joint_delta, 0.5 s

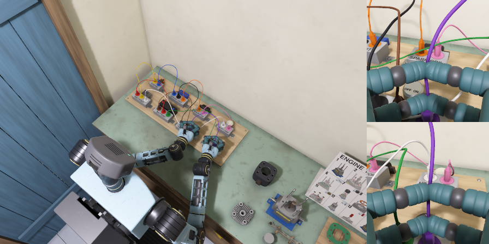R joints 5 16 -26 108 -13 -31 120, 590 -102 109, 95 25 -21, 26 -97 0, 0, tips 19 -4 109, 19 6 109, -19 5 110, -19 -5 110. L joints 16 0 -45 92 -58 -65 159, 588 54 108, 95 25 -21, 25 -97 0, 0, tips 19 4 109, 19 -6 109, -19 -5 110, -19 5 110. Torso joints 697. Base. Camera -46 -428 1408, 40 34 -85, 61 -79 -3

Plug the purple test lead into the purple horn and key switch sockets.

R502496497468486524514500t500513487i500480480m500479478r500521478 L504498500468492513524500t500483481i500525468m500525467r500475467 T498 B500500500
